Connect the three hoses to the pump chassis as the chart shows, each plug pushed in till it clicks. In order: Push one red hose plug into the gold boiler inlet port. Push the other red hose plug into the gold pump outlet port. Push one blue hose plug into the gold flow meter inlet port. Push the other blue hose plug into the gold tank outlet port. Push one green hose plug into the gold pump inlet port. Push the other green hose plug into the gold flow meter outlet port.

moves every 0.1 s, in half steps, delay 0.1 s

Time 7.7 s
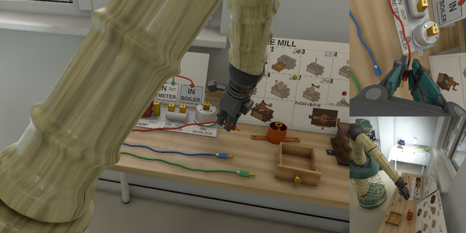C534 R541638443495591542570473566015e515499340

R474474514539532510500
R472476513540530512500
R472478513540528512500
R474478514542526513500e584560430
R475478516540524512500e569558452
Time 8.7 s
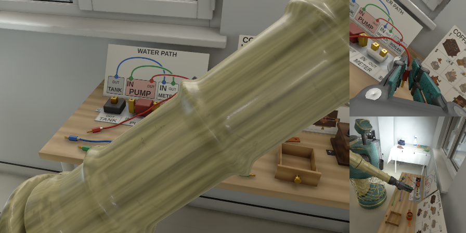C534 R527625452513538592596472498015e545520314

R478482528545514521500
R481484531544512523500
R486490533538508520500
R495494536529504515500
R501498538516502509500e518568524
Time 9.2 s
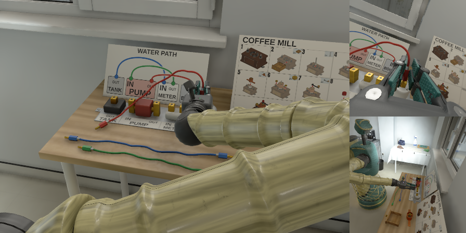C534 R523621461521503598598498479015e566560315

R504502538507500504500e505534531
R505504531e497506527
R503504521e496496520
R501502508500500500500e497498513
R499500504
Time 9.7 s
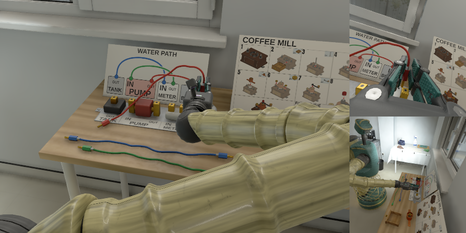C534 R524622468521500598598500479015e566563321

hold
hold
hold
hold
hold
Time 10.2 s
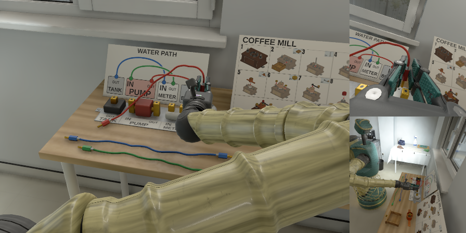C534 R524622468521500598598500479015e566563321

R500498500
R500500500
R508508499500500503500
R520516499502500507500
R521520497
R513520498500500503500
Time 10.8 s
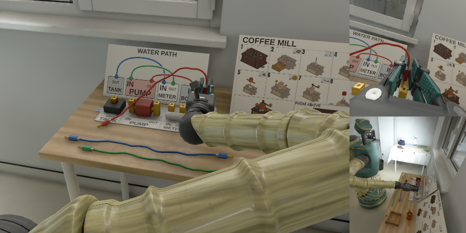C534 R528625468521500598598503479015e567567319

R504516504501500501500
R502512507
R502516504500500500500
R500518500
R499520499
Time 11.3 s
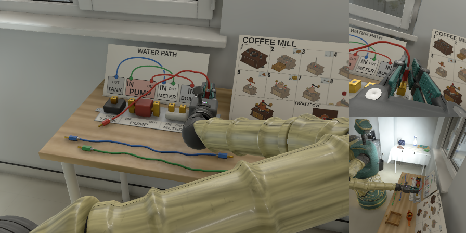C534 R529628469521498598598504479015e567569322

hold
hold
hold
R498506496
R497494495
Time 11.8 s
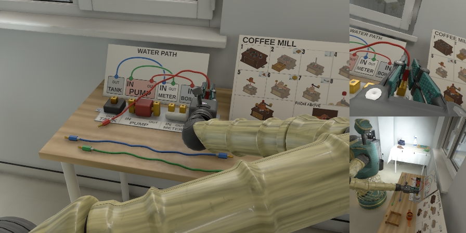C534 R529628469521498598598504479015e567569322

R493480493496500499500e498480487
R487468494498502496500
R484470497500504494500
R487480497498506496500
R493488499500504497500
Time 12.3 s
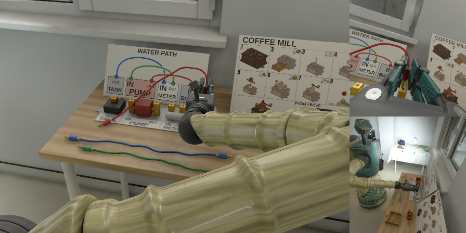C534 R526623468524500597597501476014e566564321

R496494499
hold
hold
hold
R504508504507500498500
R512518508514500496500
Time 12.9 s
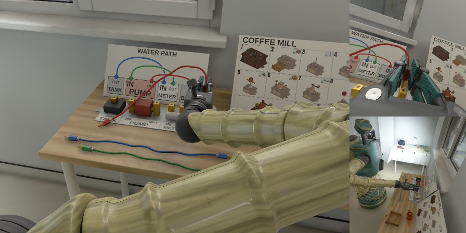C534 R526622468524498597597500476014e566564322

R512526508513500498500
R506524502507498498500
R503520505
R504516511
R500516506
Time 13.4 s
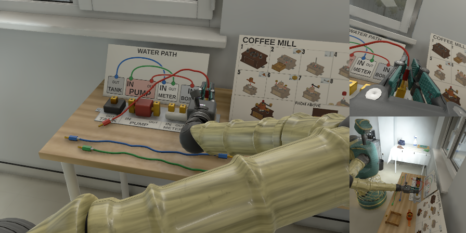C534 R529628470523491597597500477014e566569327

R498518496
R497518495
R497518495496500502500
hold
hold
R497506495
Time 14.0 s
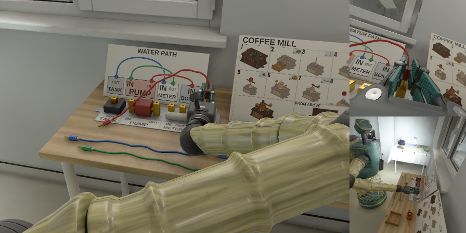C534 R529629470524489597597499476014e566569328

R497498495
R495486493
R492474491
R487466488e500488484
R485474490
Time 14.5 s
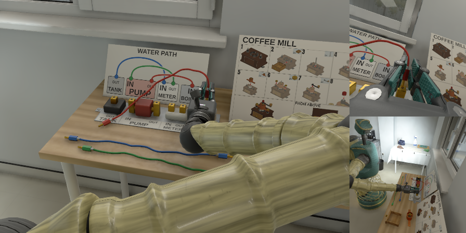C534 R528626469524492597597500476014e566568324

R490486494
R494490495
R493492496
R494494498
hold
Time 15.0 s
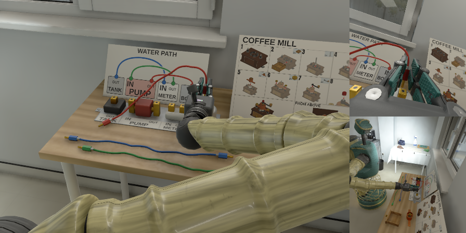C534 R526623467523492597597500476014e567567323

hold
hold
hold
hold
R506508508
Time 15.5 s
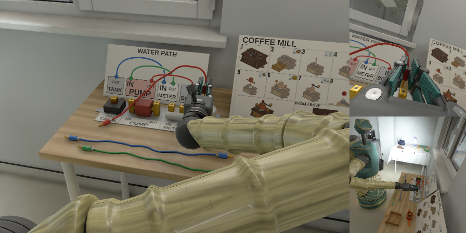C534 R526623467523492597597500476014e567567323

R514518515
R512522513
R507520507
R503514505
R502510507
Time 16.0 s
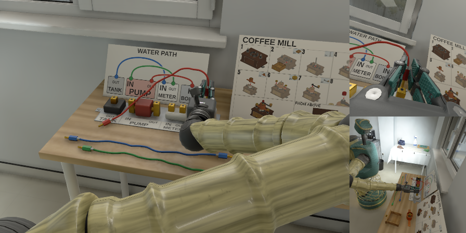C534 R529627470523492597597500476014e566568326

R502516504
R500520500
R500520500
R499514501
R499514501499500501500
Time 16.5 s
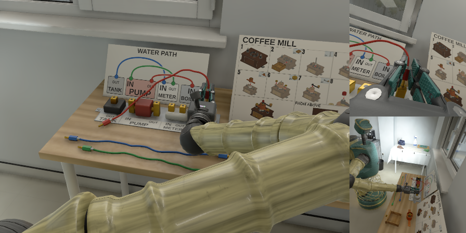C534 R529629470524491597597500476014e566569328

hold
R499512501
R499504501
R499494501
R496482496
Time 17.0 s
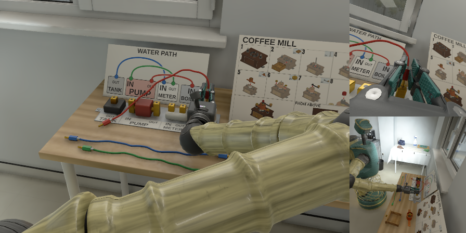C534 R529629471524491597597500476014e566569327

R491472492e502490483
R488470487
R486476485
R489482485
R491486489
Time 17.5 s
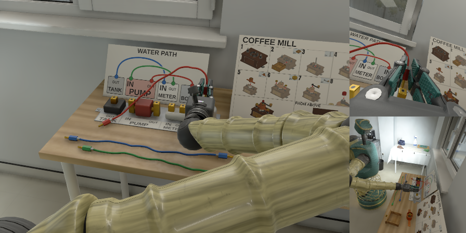C534 R527623468524491597597500476014e567568323

R494492495
R497496497
hold
hold
hold
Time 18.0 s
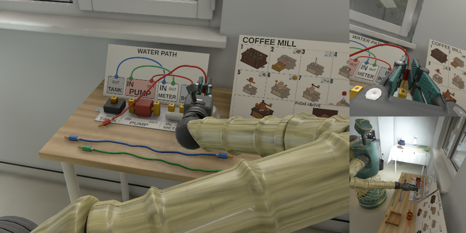C534 R526622467523491597597500476014e567568321

R505506507
R511514515
R511518515
R508516512
R505514507
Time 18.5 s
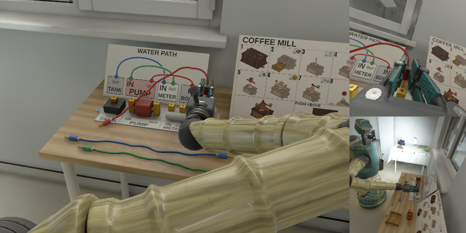C534 R528625469524491597597500476014e567568324

R502516504
R503516505
R505512510
R500514506
R499518499
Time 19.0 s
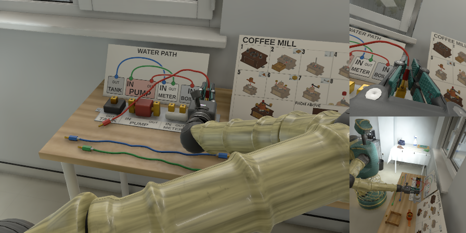C534 R529630471524491597597500476014e566569328

R500516500
hold
hold
hold
R500506500
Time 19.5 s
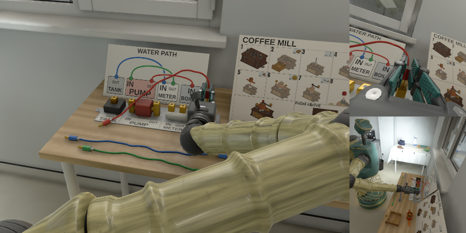C534 R529630471524490597597500476014e566569329

R499494499
R496484496e499492492
R491472492e501490487
R486468485e503492479
R486474482
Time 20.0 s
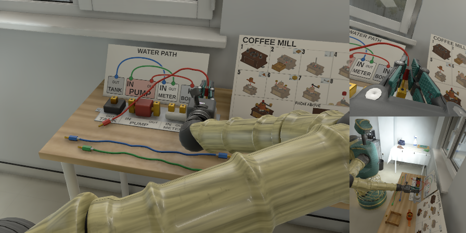C534 R528625469523491597597500476014e566568325

R489482485
R491486492
R493492496
R497496497
hold
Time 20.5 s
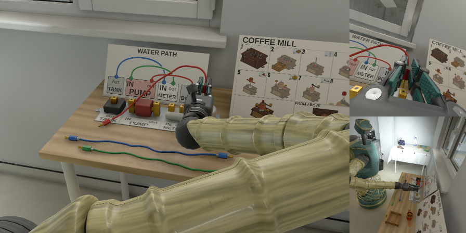C534 R526622467524491597597500476014e567568322

R499498499
hold
hold
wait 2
R505506507
R511514515
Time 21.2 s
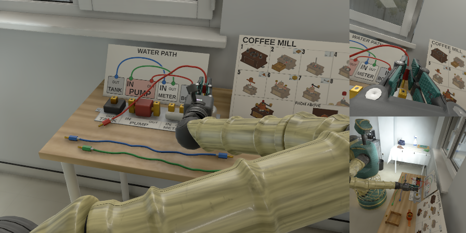C534 R526623467524491597597500476014e567568322

R511518515
R508518512
R505516507
R502516504
R503512505
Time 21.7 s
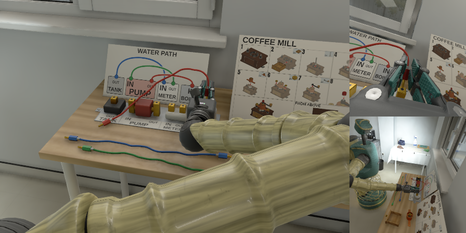C534 R529628470524491597597500476014e566568327

R503512508
R500516506
R497518500
R499516499
hold
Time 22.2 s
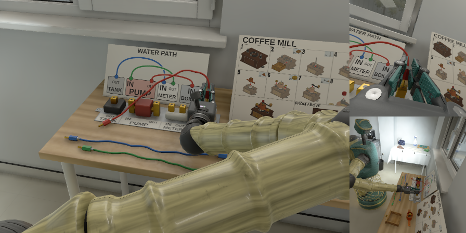C534 R529630471524490597597500476014e566569329

hold
hold
hold
R499506499
R499496499
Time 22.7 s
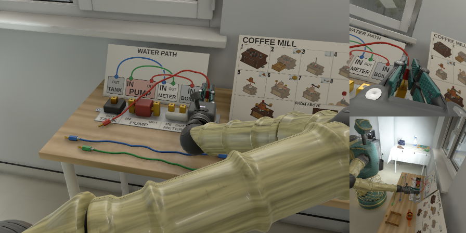C534 R529630471524490597597500476014e566569329

R494484495
R491472489
R488468484e503490479
R486474485
R489482488
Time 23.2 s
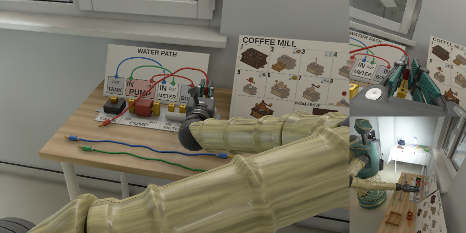C534 R527624468523492597597500476014e566568324

R492486491
R493492493
R494494498
hold
hold
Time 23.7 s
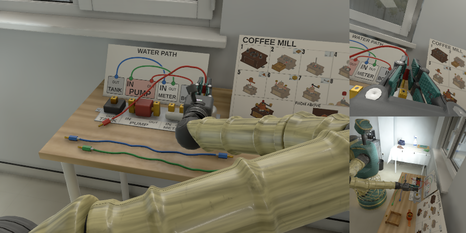C534 R526622467524491597597500476014e567568322

hold
R509510511
R517520523
R515524522
R508522512
R502516504
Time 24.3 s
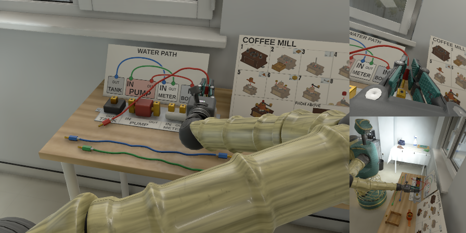C534 R529627471523491597597500476014e566568327

R500512503
R501512501
R500512500
R497508500
R497506500
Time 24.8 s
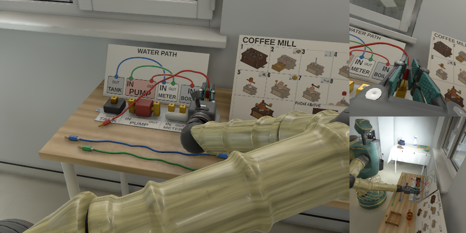C534 R529630471524491597597500476014e566569329

hold
hold
R498506496
R497506492
R495506485
R493506481
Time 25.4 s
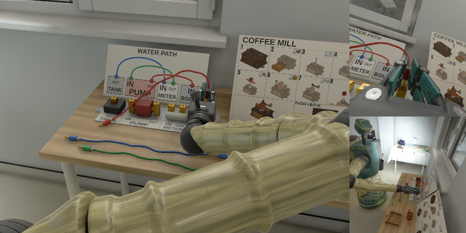C534 R529630471524490597597500476014e566569329

R493506478
R491506476
R493508478
R493510481
R495510488
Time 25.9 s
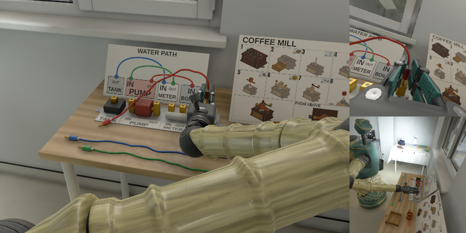C534 R529629469524488596597500476014e567571326

R495510493
hold
hold
hold
hold
R496510489
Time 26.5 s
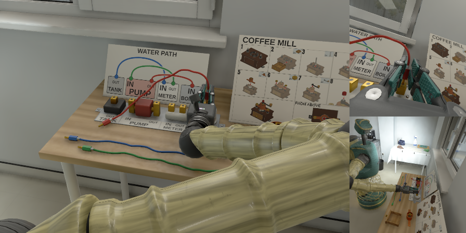C534 R529629468524489597597500476014e567571325

R496510486
R496510483
hold
R498508493
R499508499
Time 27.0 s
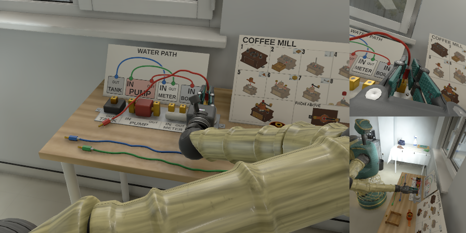C534 R528630467523489597597500476014e567572324

hold
R499506499
hold
hold
R500510497
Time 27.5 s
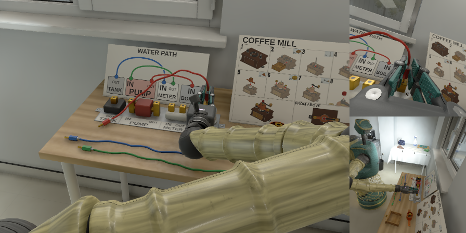C534 R528630467524490597597500476014e567572324

R498514496e498496506
R498520496
R500520497
R500526497
R499532499
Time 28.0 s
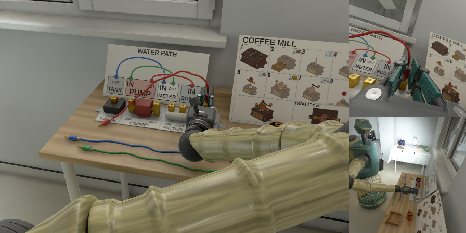C534 R528632467524488596597500476014e567572326

hold
hold
hold
R500506500
R500496500
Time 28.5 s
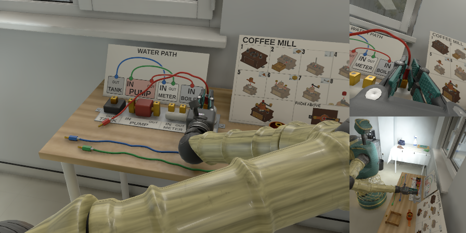C534 R528633467524489597597500476014e567572326

R499494499
hold
hold
R499496499
R499498499500500500514
hold
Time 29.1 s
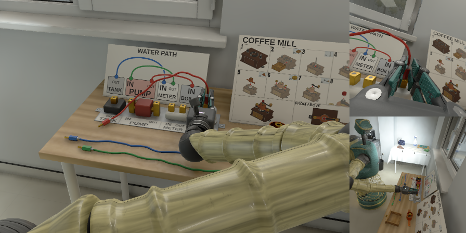C534 R528633467523491597597500476014e567572325

hold
R500500500
R499500499
R495496488
R493492472
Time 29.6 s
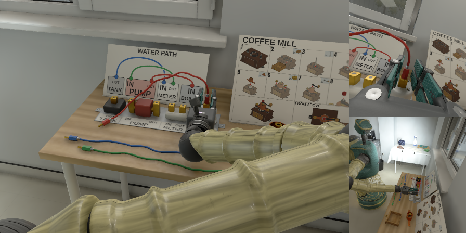C534 R528632465524491597597500476028e568572324

R492486458500502500500
R488482450
R487478448499502501511e515538428
R484474454496508510500
R479470460494518519523
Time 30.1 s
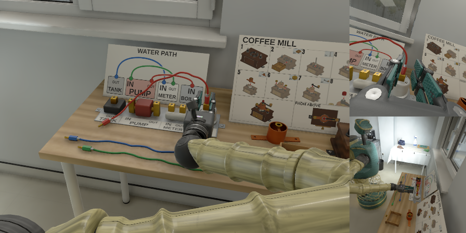C534 R526628454526493596597502474033e571579310

R467476474489522525500
R454484489486524528500
R443490501483524531509
R428494511479524532500
R414496515476522533500
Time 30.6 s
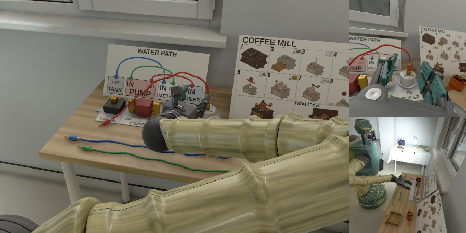C534 R515623450544513589586521454060e567567319

R399500520474522536500e429400622
R390502525468520539500e422408615
R384506528464516540500e421422601
R380512527459514541500e422436591
R378518526454510540500
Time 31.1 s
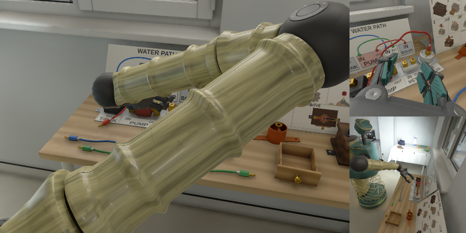C534 R483625456546557568564531430060e544540354

R377522527451506537500
R380528527448504531500
R383534527446502527500
R391536524448500523500
R409530521456498517500e441524579
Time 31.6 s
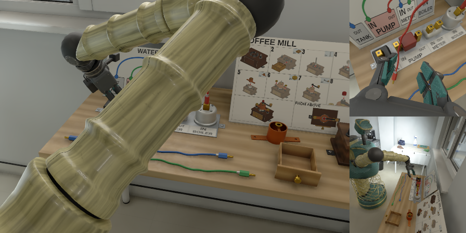C534 R451632463528591529554510417060e523534378

R432522517468498512500
R458516511483500507500
R478510507495500503500
R490504502
hold
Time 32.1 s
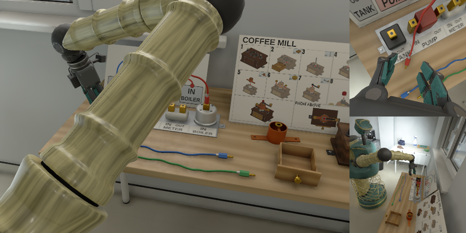C534 R440636466523596515554500416060e515538388

R499500501
hold
hold
hold
R507510501499500501487
R513522503499498501466
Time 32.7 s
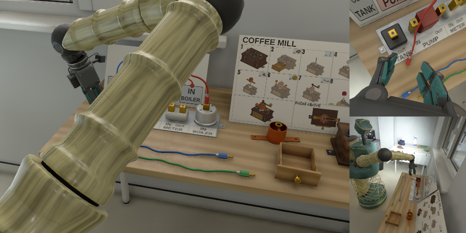C534 R440636466523596515555500416060e515539388

R520540507497498503500
R526552510497500503500
R522552509
R513542506501500501500
R504528504
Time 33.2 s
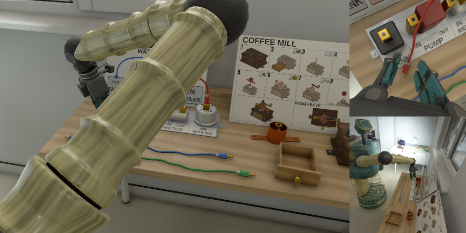C534 R446648468521597513555500416026e518545390

R501518501
R501508501
hold
R500500500
hold
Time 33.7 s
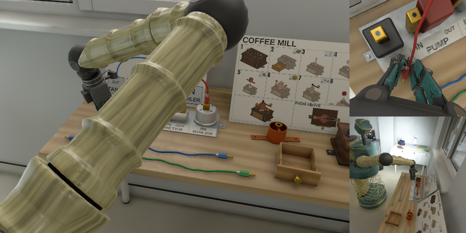C534 R447652468520597514555500416026e518546390

hold
hold
R500502500
R500506500
hold
R500502500500500500474
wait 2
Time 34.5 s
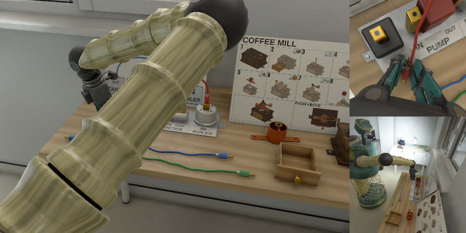C534 R447653469520597514555501416016e518547391

hold
R499498499
R497488497
R496472496501498499500
R497456495508494494500
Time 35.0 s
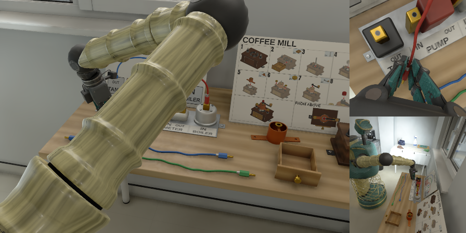C534 R446651468520597514555500417015e518546390

R502448494518490486500
R517450493529484480500e505460470
R529454494535480475500
R538460493538478472500
R542464495539478471500
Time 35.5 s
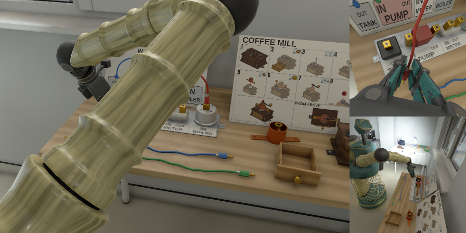C534 R451638467532586539567509426015e520536383

R544466496541478472500
R546470496539478474500
R548474494539478471500
R548476494539478471500
R549480496541478472500
